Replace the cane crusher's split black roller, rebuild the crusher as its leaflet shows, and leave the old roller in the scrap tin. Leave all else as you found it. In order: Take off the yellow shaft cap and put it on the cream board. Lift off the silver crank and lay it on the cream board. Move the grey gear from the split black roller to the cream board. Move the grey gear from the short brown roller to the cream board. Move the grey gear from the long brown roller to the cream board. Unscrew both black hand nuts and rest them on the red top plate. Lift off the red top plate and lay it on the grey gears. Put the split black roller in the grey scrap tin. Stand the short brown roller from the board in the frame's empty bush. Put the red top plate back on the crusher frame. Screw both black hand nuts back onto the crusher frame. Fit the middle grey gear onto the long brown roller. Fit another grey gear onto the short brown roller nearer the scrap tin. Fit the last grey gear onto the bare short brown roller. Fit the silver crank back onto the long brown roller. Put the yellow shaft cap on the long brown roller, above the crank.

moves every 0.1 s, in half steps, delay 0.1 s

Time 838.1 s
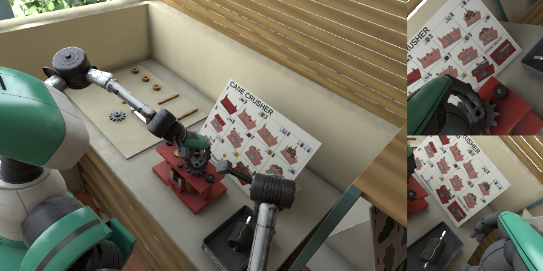C543 R549646349499600500552500585044t515517624i523576626m506577626r490540566l479539559e514638259 L510670403503600501411503454018t517469624i524436625m506436623r490457556l479458551e416617441

L500494500500488500500
L500496500500486500500
L500498500500488500500
L500500500500496500500
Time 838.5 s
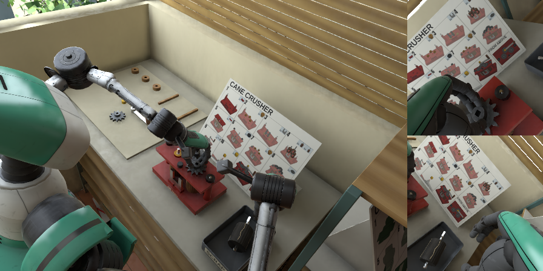C543 R549646349499600500552500585044t515517624i523576626m506577626r490540566l479539559e514638259 L510670403502600500415502448017t516469624i524436625m506436624r490457556l479458551e417616439

L500500500500506500500
L498500501500514500500e491496505
L498498501500516500500
L500498500499516498500
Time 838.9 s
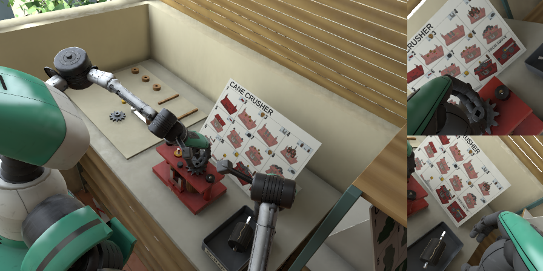C543 R549646349499600500552500585044t515517624i523576626m506577626r490540566l479539559e514638259 L510670403502600501412502452017t517469624i524436625m506437624r490457556l479458551e416616440

L500498500497514499500
L498500501498514501500
L499500498500514500500
L499500498500504500500
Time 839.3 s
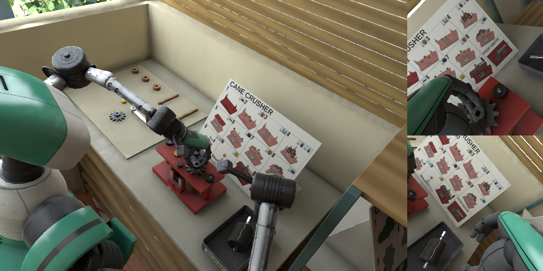C543 R549646349499600500552500585044t515517624i523576626m506577626r490540566l479539559e514638259 L510670404502600500408502460017t517469624i524436625m506437624r490457556l479458551e415617441

L499500498500492500500
L500498500500486500500t501482494i497512496m500505498
L500498500500486500500
hold
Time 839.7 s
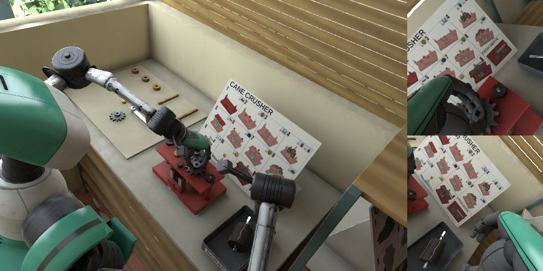C543 R549646349499600500552500585044t515517624i523576626m506577626r490540566l479539559e514638259 L510670404502600500410502457018t516469624i524436625m506436624r490457556l479458551e415617441

L499500498500496500500
hold
hold
hold
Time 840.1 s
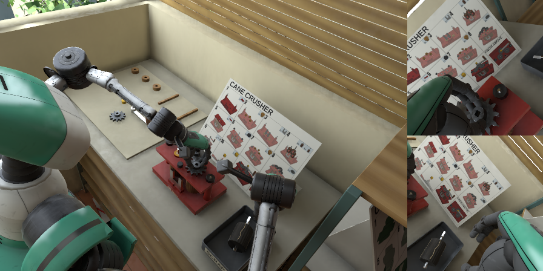C543 R549646349499600500552500585044t515517624i523576626m506577626r490540566l479539559e514638259 L510671403502600500411502454018t516469624i523436625m506436624r490457556l479458551e416617441

L498502501
L498508501
hold
hold
hold
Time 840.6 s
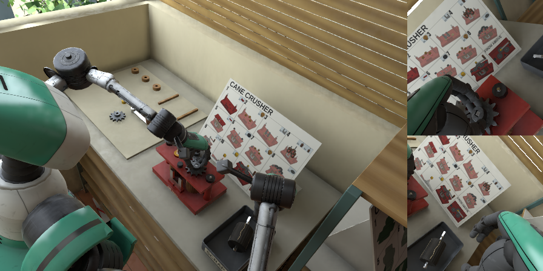C543 R549646349499600500552500585044t515517624i523576626m506577626r490540566l479539559e514638259 L510672403502600500411502454019t516470624i524435625m506436624r490457556l479458551e416617441

L499502498t501491497i499506498m500503499
Lt501500500i500501500m500501500
Lt500501500i500499500m500499500
L500502500t500502500i500498500m500498500
Lt500502500i500498500m500498500
Lt500503500i500498500m500497500
Lt500511500i500492500m500491500r500502504l500501502
Lt500514500i500489500r500501503l500502505
Lt499515501i500489500m500493501r500502507l500501504
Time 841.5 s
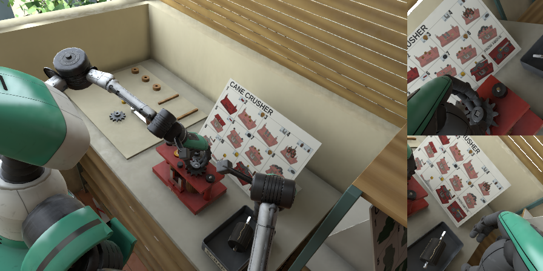C543 R549646349499600500552500585044t515517624i523576626m506577626r490540566l479539559e514638259 L510672403502600500411502454027t516473623i523431625m506431625r490457557l478459552e416618441

Lt499511501i500492500r500500504
Lr500500503l500500502
Lt500498500i500501500r500500502
L500490500t500495500i500504500r500500502l500500502
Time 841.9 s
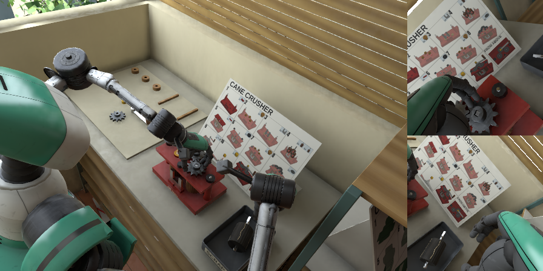C543 R549646349499600500552500585044t515517624i523576626m506577626r490540566l479539559e514638259 L510672403502600500411502454051t515489624i523420625m506425625r490459563l478460556e416618441

L500470500t500494500r500500502
L499440503m500499500l501500501
L496412505r500501501l501500501e487464493
L480420522500496500500r500501501e470462503
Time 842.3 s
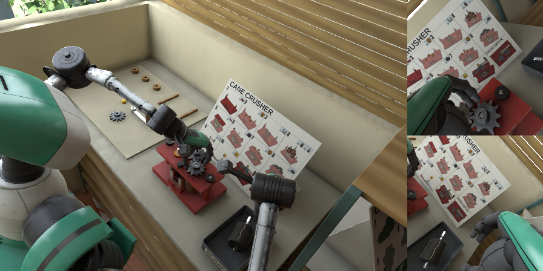C543 R549646349499600500552500585044t515517624i523576626m506577626r490540566l479539559e514638259 L510664404502600500411502454044t515483624i523423625m506424625r490459565l478460558e414614440

L454458550500492500500l500501501
L432496573500490500500
L426512583500490500500
L425520581499490503500e412518538
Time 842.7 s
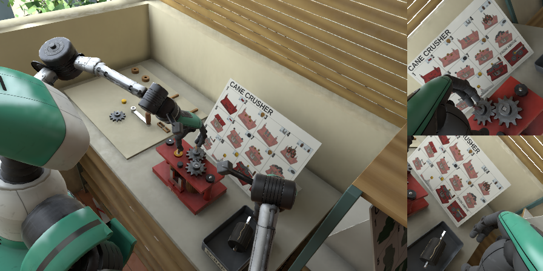C543 R549646349499600500552500585044t515517624i523576626m506577626r490540566l479539559e514638259 L502656412503600500413502450044t515483624i523423625m506423625r490460566l478461559e405612444

L426528578499488503500e414518530
L428532577499488503500e416522525
L428534577501490502500e411526520
L426536578501490502500e413528515
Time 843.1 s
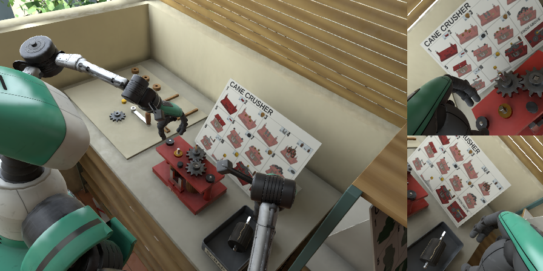C543 R549646349499600500552500585044t515517624i523576626m506577626r490540566l479539559e514638259 L488662428502600500417502444044t515483624i523423625m506423625r490460566l478461559e387616451

L426536578501490502500e413530508
L428536577498488501500e411530502
L428534577498488501500
L428534577499488503500
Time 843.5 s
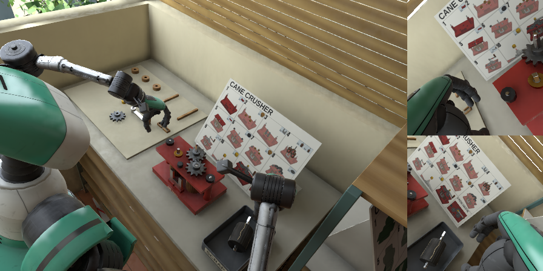C543 R549646349499600500552500585044t515517624i523576626m506577626r490540566l479539559e514638259 L473669445502600500422502438044t515483624i523423625m506423625r490460566l478461559e369622453

L428534577501490502500
L428536577500490500500
L428536577500490500500
L427534580501488502500
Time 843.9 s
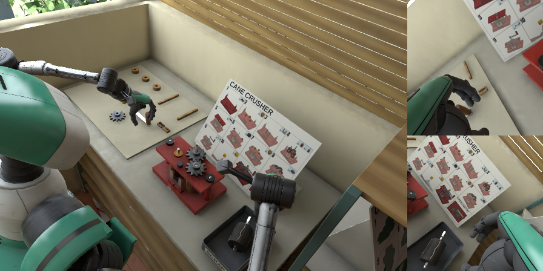C543 R549646349499600500552500585044t515517624i523576626m506577626r490540566l479539559e514638259 L456677462502600499427501431044t515483624i523423625m506423625r490460566l478461559e350631449

L428534577501488502500
L428534577500488500500
L429536579500490500500
L429534579500490500500
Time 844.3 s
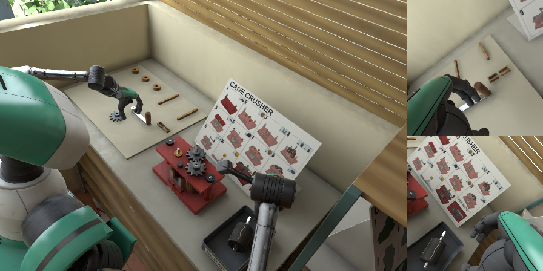C543 R549646349499600500552500585044t515517624i523576626m506577626r490540566l479539559e514638259 L442684478501600500433500426044t515483624i523423625m506423625r490460566l478461559e339635444

L431534575501490502500
L439528564501490502500
L454522550500492500500
L471514531
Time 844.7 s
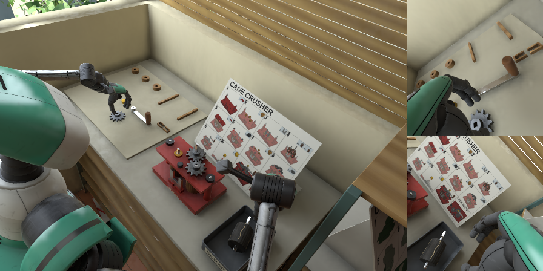C543 R549646349499600500552500585044t515517624i523576626m506577626r490540566l479539559e514638259 L430690492500600500437500422044t515483624i523423625m506423625r490460566l478461559e334637441

L487506514
hold
L500498500
hold
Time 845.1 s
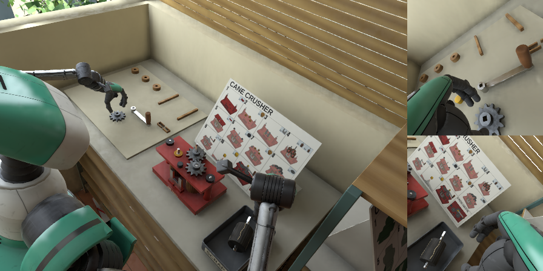C543 R549646349499600500552500585044t515517624i523576626m506577626r490540566l479539559e514638259 L426692496501600499439500421044t515483624i523423625m506423625r490460566l478461559e333638440

L500502500t500497500i500502500m500503500
L497520504t500495500i500504500m500505500
L495538507i500504500m500505500
L495548507t500496500i500504500m500505500
L498544501t500497500i500504500
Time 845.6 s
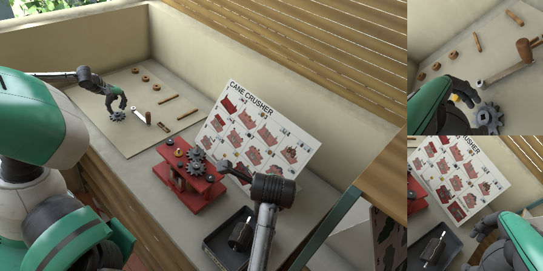C543 R549646349499600500552500585044t515517624i523576626m506577626r490540566l479539559e514638259 L425698497501600499439500421034t515478624i523428625m506429625r490460566l478461559e333638441

L499528498t500499500i500500501m500501500
Lt501491499i500503500m500504499r500500499l501500499
Lt501492498r500500497l501499498
Lt501492498i500504499
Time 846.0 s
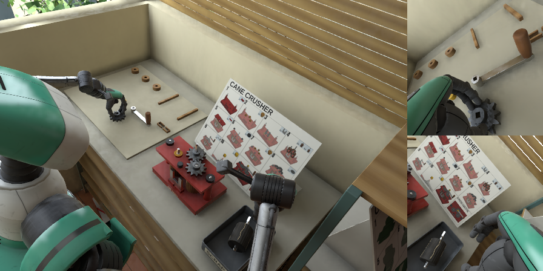C543 R549646349499600500552500585044t515517624i523576626m506577626r490540566l479539559e514638259 L425701497501600500439501421026t515473624i523430625m506433625r490460565l479461558e334639441

Lt501493498i500505499m500503499r500500497l500500498
Lt501492498m500503499r500500497l500500498
L498502501t501491498i499505499m500503499l500500498
L500500500t501490498i499506499m500502500r500499498l500499498
Lt501489497m500503499l500499498
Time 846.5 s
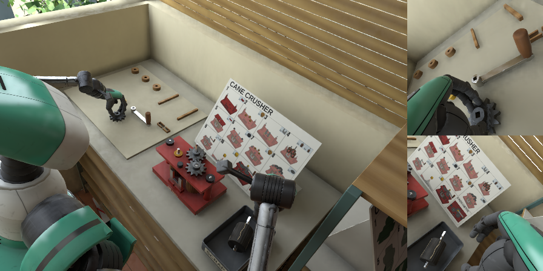C543 R549646349499600500552500585044t515517624i523576626m506577626r490540566l479539559e514638259 L425701497501600500439501421022t515471623i523433625m506436624r490460561l479460556e334639441

Lt501489498i500503500m500506499r500499498
Lt501488497i500504499m500507498l500500499
Lt501487497i500505499m500507498r499499498l500500499
Lt500488497r499499498l500499498
L500494500
